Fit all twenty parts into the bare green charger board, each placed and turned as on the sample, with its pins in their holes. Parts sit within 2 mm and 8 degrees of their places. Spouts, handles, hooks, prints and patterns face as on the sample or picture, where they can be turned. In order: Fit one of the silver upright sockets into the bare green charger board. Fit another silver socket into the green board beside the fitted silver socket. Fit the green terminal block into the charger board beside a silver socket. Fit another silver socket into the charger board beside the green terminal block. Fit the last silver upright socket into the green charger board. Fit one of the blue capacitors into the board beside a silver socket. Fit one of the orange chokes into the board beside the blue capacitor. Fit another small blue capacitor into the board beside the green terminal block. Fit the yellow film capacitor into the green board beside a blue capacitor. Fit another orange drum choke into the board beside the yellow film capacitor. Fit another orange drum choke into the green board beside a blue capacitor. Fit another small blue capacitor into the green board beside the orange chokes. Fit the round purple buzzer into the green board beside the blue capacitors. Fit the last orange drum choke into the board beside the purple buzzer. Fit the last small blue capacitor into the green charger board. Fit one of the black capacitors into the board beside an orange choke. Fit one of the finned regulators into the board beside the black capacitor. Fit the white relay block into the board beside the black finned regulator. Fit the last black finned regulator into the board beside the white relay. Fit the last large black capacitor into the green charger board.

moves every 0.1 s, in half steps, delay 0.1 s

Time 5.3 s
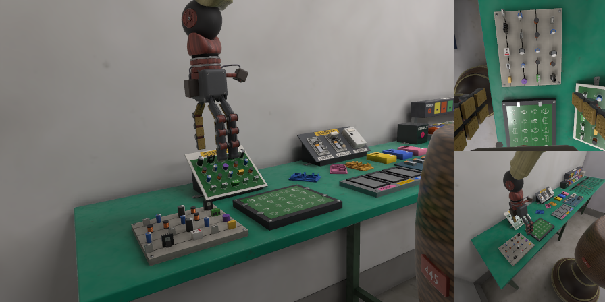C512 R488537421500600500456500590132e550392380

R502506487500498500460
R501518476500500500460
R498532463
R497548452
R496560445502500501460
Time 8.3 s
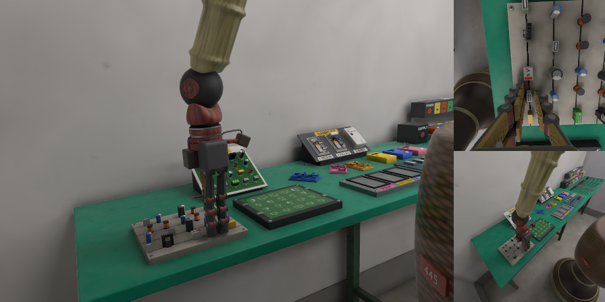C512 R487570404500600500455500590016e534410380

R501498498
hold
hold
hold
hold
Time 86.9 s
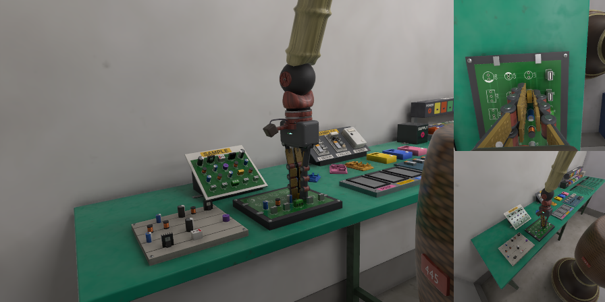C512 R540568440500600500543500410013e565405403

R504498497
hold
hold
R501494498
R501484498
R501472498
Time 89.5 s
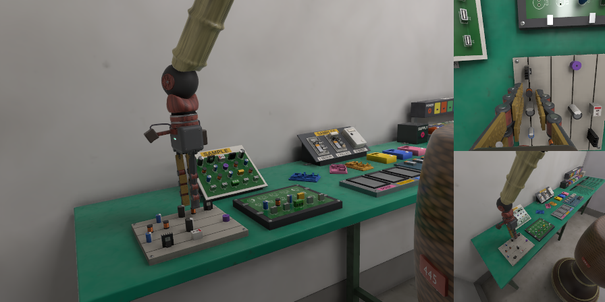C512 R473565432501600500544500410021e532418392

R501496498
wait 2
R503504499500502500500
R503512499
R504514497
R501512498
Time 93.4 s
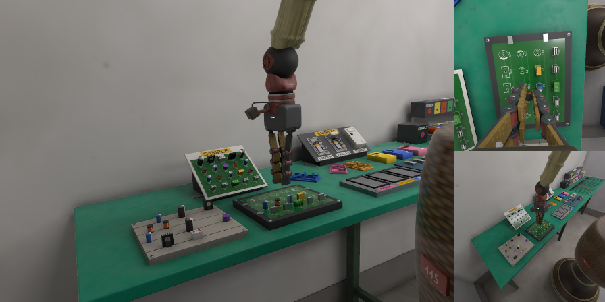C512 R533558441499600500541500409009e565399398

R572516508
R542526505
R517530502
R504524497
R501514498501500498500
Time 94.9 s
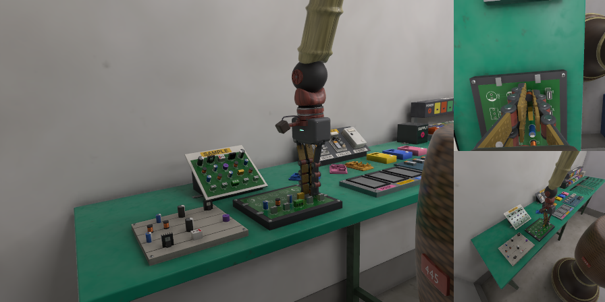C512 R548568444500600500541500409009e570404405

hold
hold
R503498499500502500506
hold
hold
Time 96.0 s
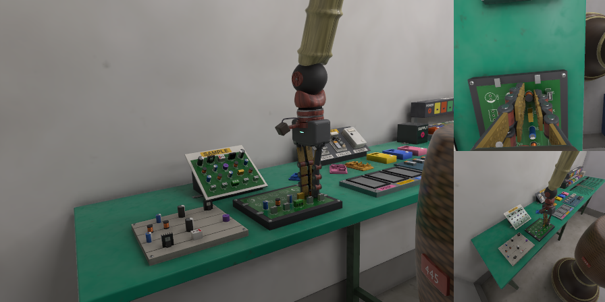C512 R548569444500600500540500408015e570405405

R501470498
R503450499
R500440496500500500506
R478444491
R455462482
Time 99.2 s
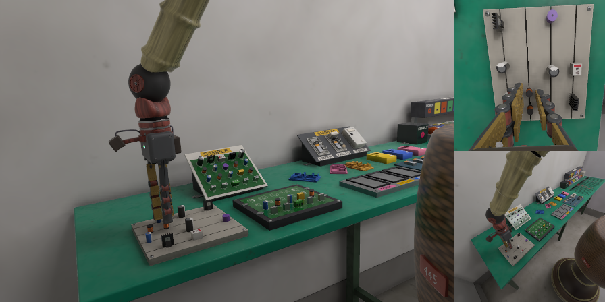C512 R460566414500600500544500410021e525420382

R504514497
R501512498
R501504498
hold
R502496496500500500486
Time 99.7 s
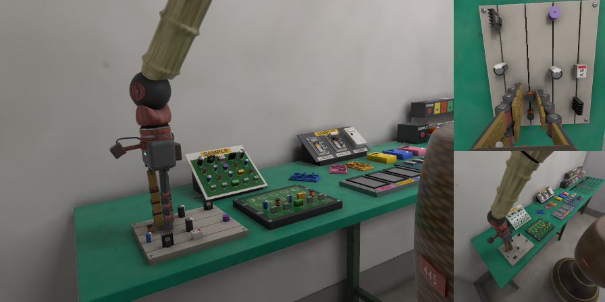C512 R460569414500600500544500410021e524422383

hold
R501498498
hold
hold
R503496499
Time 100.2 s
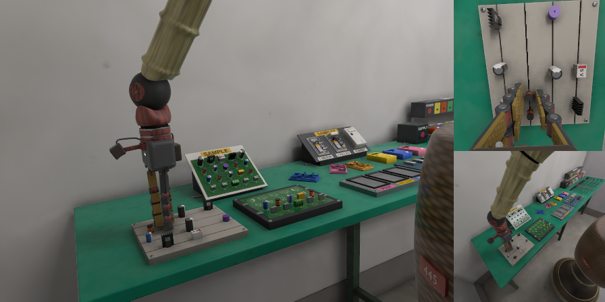C512 R460570414500600500544500410019e524423383

hold
hold
hold
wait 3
R501484498
R503470499
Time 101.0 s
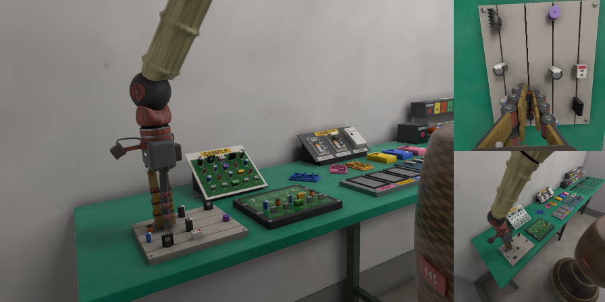C512 R460569414500600500544500410009e524423383

R513454502
R530448508
R556458521
R583472532
R596486536
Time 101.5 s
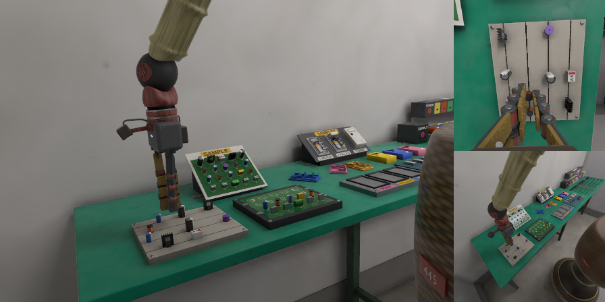C512 R466560416500600500544500410009e530414383

R597492539
R598498537
R597496539
R600498538
R598500537501498498500
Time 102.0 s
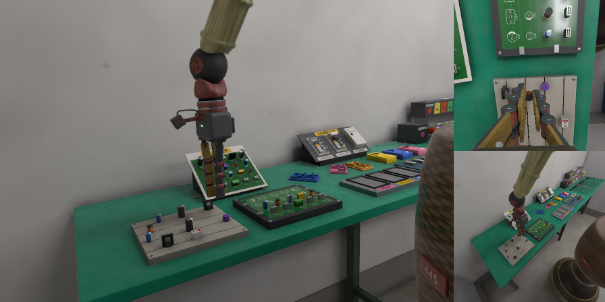C512 R492558427499600500544500410009e544406389

R587508532
R571516528
R545522518
R522528506
R507522499
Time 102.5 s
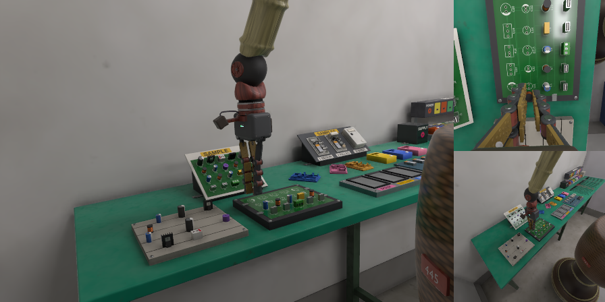C512 R512562436500600499544500410009e553405396

R503512499
hold
R504498497
hold
hold
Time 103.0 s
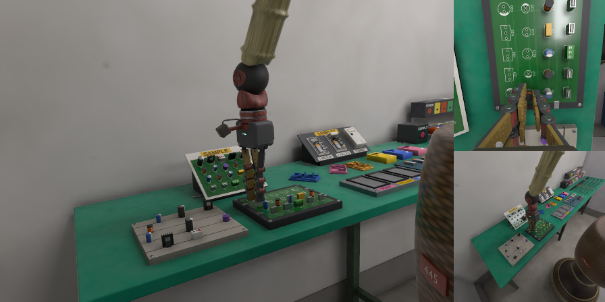C512 R513566436500600500545500410009e552407397

hold
R501500498
R501502498500502500500
R501504498
R501504498
R504504497
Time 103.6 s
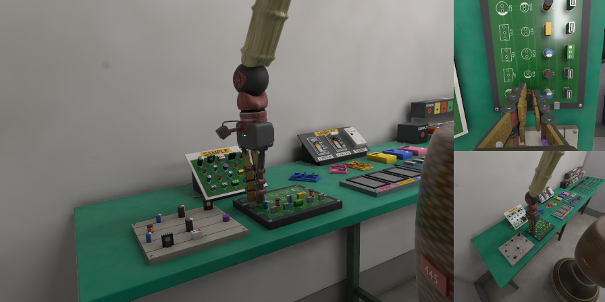C512 R513567436500600500544500410009e551408397

R504504497
hold
hold
R501496498
hold
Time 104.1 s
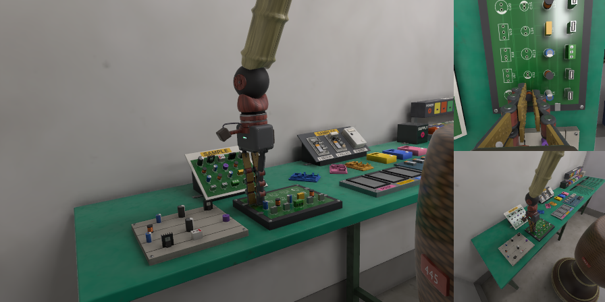C512 R513568436500600500544500410009e551409398

hold
hold
R503496499500500500506
hold
hold
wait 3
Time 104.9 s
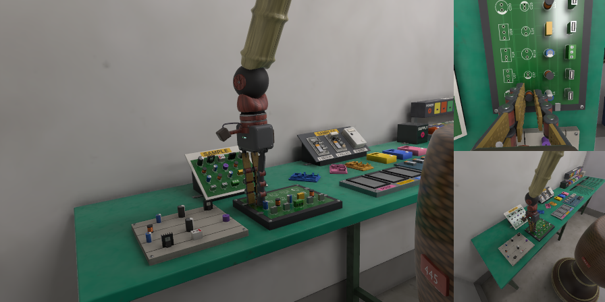C512 R513568436501600500544499410015e551409398

R502486496
R500476496
R485464495
R465460490502500501506
R436468484
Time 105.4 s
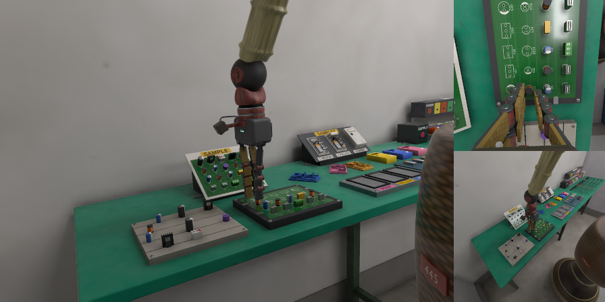C512 R511563435500600500544500410015e552406396

R415482478
R402492477
R400496477
R402498477
R402496477
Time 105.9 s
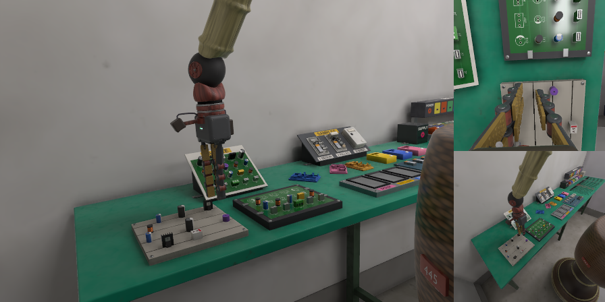C512 R486560430501600501544500410021e541409391

R403496475
R404498477499498502500
R414502480
R427506482
R446512487
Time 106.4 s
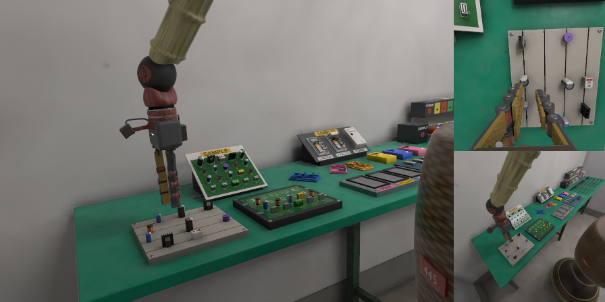C512 R461561424501600500544500410021e528418387

R467514490
R485512495
R495508496
hold
hold
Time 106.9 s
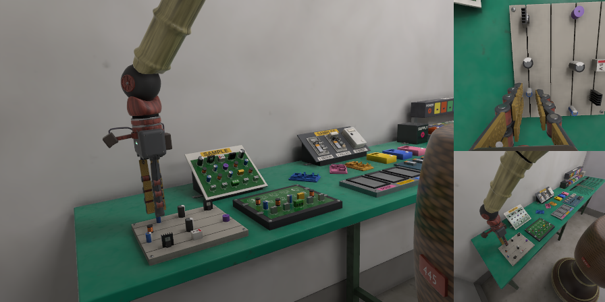C512 R454565422501600500544500410021e523425386

hold
R503504499
R503512499
R503516499
R501512498
R501504498
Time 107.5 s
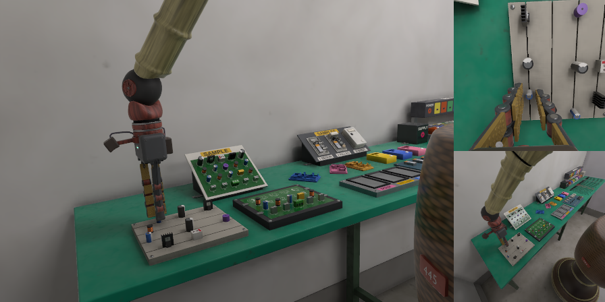C512 R454568423500600500545500410021e522427387

hold
R504496497500500500486
hold
R501498498
hold
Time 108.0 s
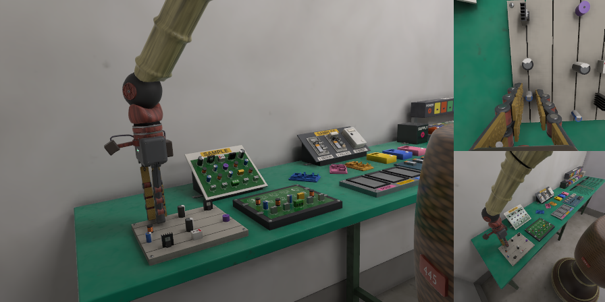C512 R454569423501600500544500410021e522427387

hold
hold
R504496497
hold
hold
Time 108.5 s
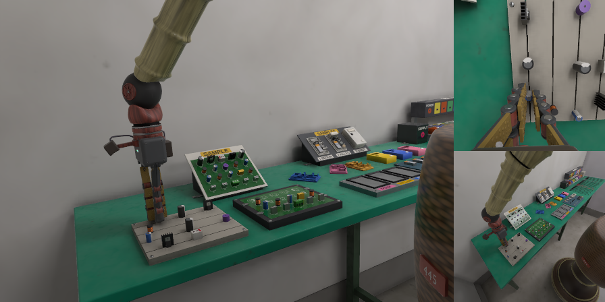C512 R454569423501600500544500410009e522427387

hold
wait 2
R503482499
R504468500500494500500
R521452503502470501500
R541450507500444500500
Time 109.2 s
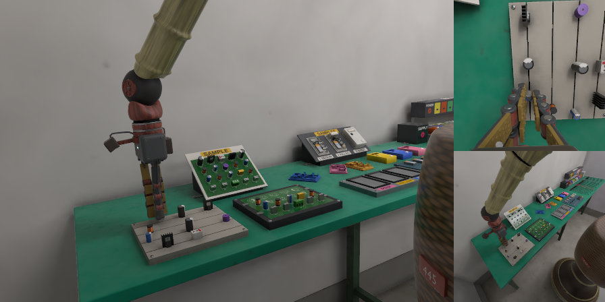C512 R454566423500600500546500411009e523425386

R558458513500424500500
R568474516498412499500
R571488515498406499500
R570494517500406500500
R570496517501406498500
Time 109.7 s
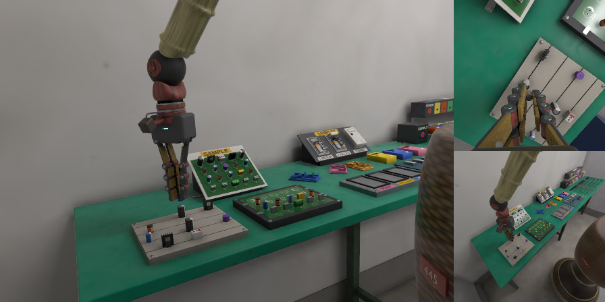C512 R469558426500600500592500462009e532414388

R573496516501406498500
R571496515500406500500
R573496516500406500500
R570496517501404498500
R570496517501404498500
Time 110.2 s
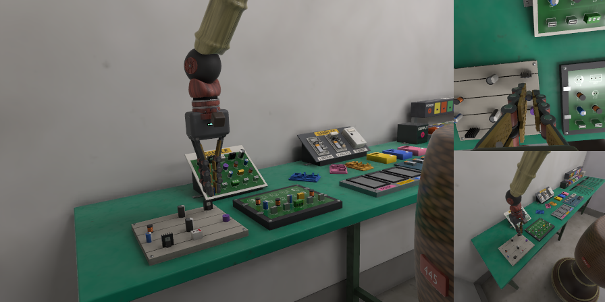C512 R488558431499600500588501547009e542408391

R571498515501406498500
R571496515501406498500
R573498516500406500500
R572500517500406500500
R570506517501406498500
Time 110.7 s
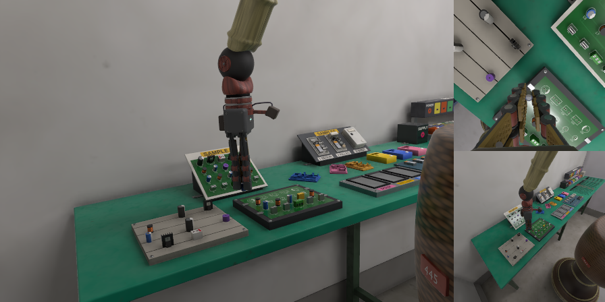C512 R506558436500600500520500598009e552404394

R564514514501412498500
R545524509501438498500
R525528503501466498500
R511522501501484498500
R504512497
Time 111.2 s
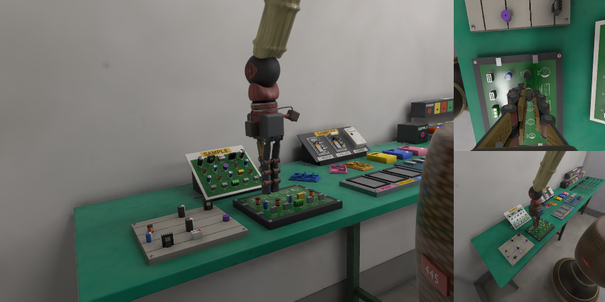C512 R520563440500600500457500590009e556405399

R501502498
hold
hold
hold
R503500499
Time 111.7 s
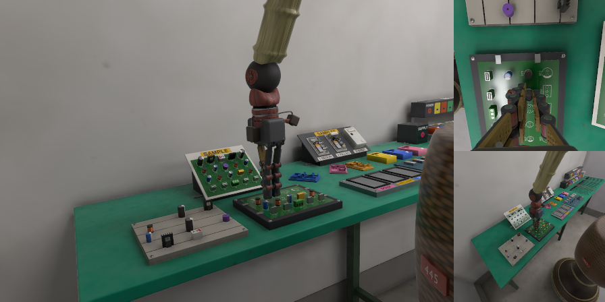C512 R520565440501600500455500589009e556406399

R504502497500498500500
R502504496
R501504498
R501506498
R503506499
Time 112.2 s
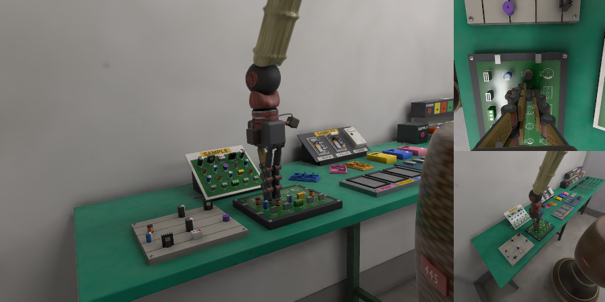C512 R521567440501600500454500589009e555407400

hold
hold
R502500496500498500506
hold
hold
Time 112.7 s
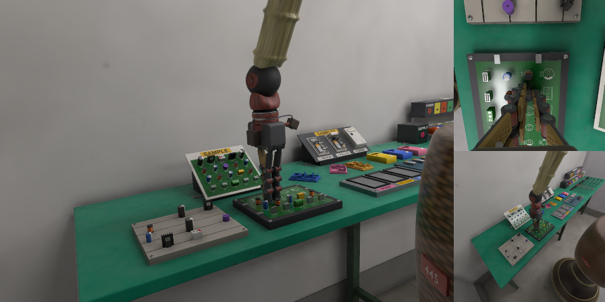C512 R521568440501600500453500588009e555408400

hold
hold
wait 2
R503496499
hold
hold
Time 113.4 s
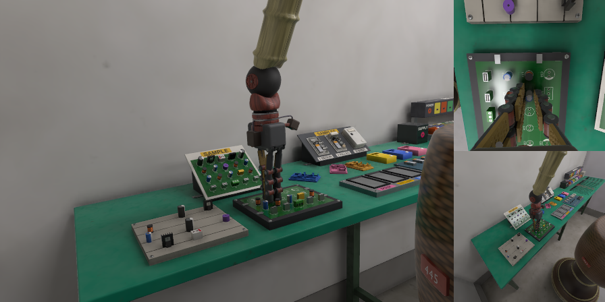C512 R521568440501600500453500588015e555408401

hold
R501482498
R499466497
R495452493
R487448485500502500510
R462458468
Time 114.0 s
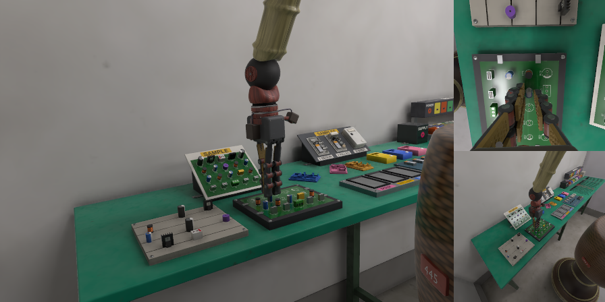C512 R520563440501600500453500588015e557404398

R436476449500502500500
R420492436500502500500
R416500434
R425512439499502502500
R438524449
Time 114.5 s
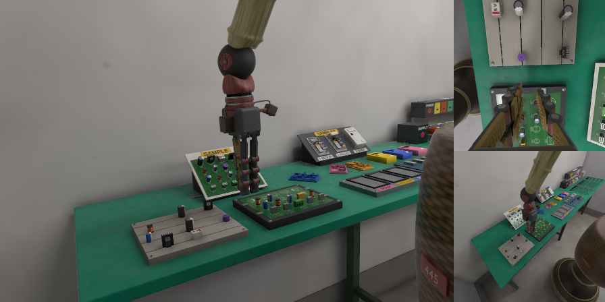C512 R503557427501600501455500589025e549402388

R460532464499502502500
R478532480
R493524492
R500514496
hold
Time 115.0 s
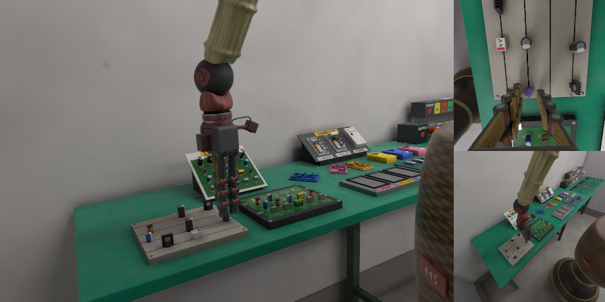C512 R493565419501600500456500590025e541409386

hold
hold
R503504499500508500500
R503510499500516500500
R501512498500514500500
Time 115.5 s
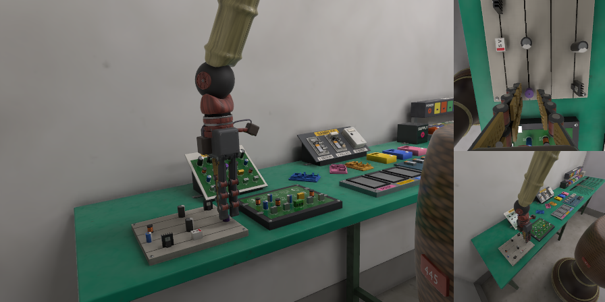C512 R493567418500600500458500591025e540409386

R501508498500510500500
hold
hold
R503496499500500500485
R501498498
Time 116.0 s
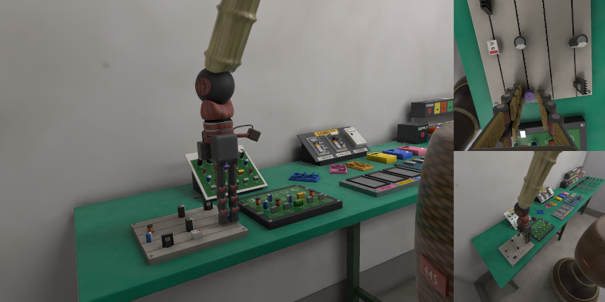C512 R493569418501600500465500594025e539411387

hold
hold
hold
hold
hold
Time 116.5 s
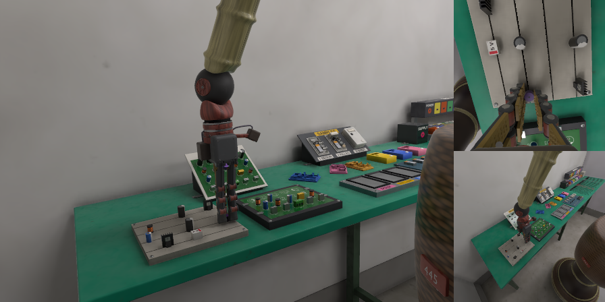C512 R492569418501600500465500594014e539411387

R503498499502500501495
hold
hold
hold
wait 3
R502484496
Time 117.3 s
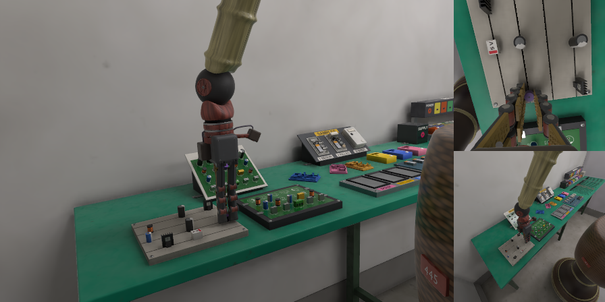C512 R493569418500600500465500594014e539411387

R504472500
R514456507
R531448519498498499500
R554454535498496499500
R572470549500494500500
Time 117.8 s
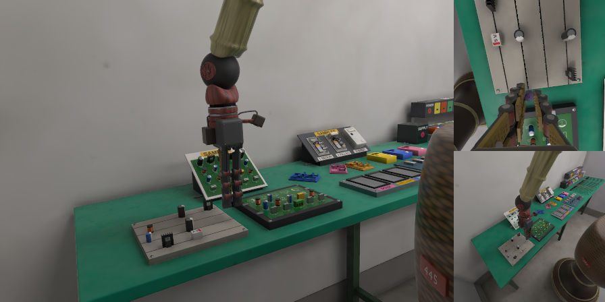C512 R497560422500600500464500593014e544406386

R583486554500494500500
R584494555
R583498554501496498500
R578502554501494498500
R568510547503494499500
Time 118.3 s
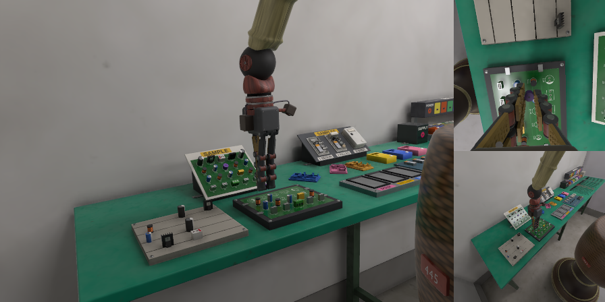C512 R519558437500600499460501592014e557401394

R556516536
R535524519
R513528506
R503522499
R501510498
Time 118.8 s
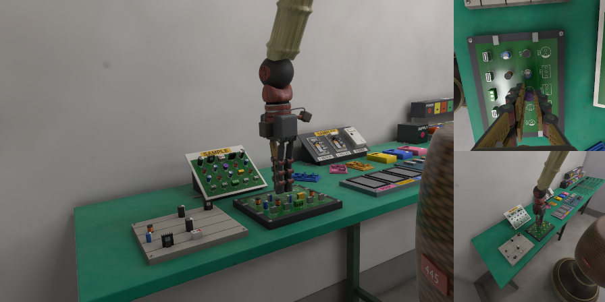C512 R528565444500600500458500591014e561405401

R502502496
hold
hold
hold
R500498500
R503500499
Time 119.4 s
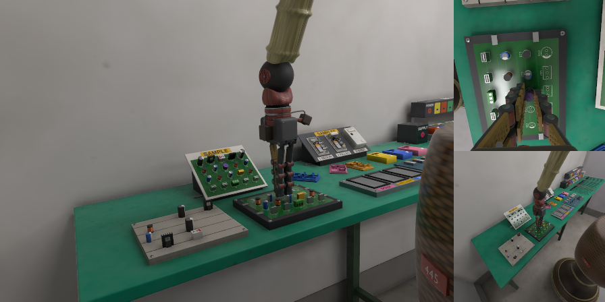C512 R528566444500600500458500591014e560406402

R503502499
R501504498
R501504498
R502504496
R501504498
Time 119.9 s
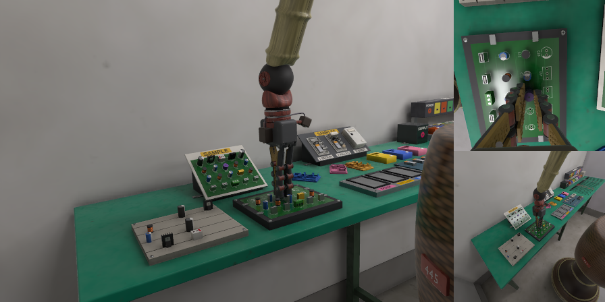C512 R528567444500600500458500591014e560407403

R503502499
hold
hold
R501496498
hold
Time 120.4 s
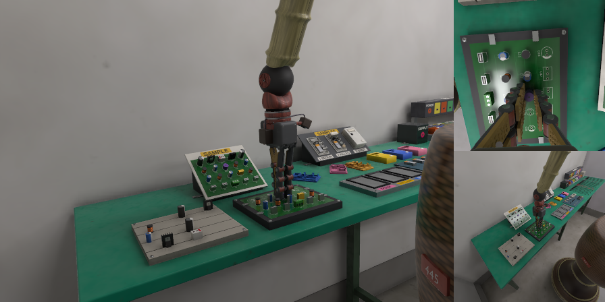C512 R528568444500600500458500591014e559408403

hold
hold
R503496499500500500510
R503496499500500500506
hold
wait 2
